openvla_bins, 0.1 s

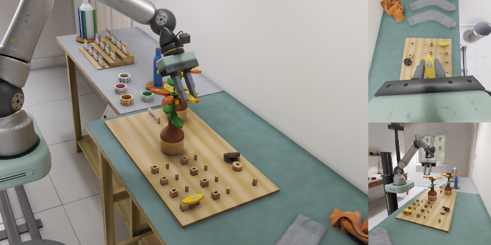R 12 -78 1187, 33 94 0, -80 28 -53, 24. Base. Camera 816, 5 -85 -52

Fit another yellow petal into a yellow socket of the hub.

124 123 134 126 140 134 0 128 128 128
